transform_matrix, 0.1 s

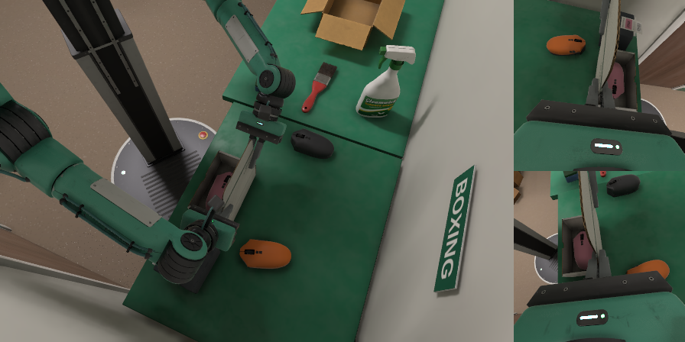R 541 91 137, -44 57 -69, 79 61 1, 1. L 457 198 130, 45 -62 -64, -80 -60 1, 5. Base. Camera 792 39 874, -37 20 -91, 49 87 -1
right matrix: -0.427 0.792 -0.437 0.541 0.546 0.611 0.573 0.091 0.721 0.006 -0.693 0.137; gripper: 0.001
left matrix: 0.387 -0.802 0.455 0.457 -0.513 -0.597 -0.617 0.198 0.766 0.006 -0.642 0.130; gripper: 0.005
base: 0.000 0.000 0.000

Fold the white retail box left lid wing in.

right matrix: -0.431 0.787 -0.442 0.540 0.544 0.617 0.569 0.090 0.720 0.005 -0.693 0.137; gripper: 0.026
left matrix: 0.395 -0.792 0.465 0.458 -0.506 -0.610 -0.610 0.199 0.767 0.005 -0.642 0.130; gripper: 0.000
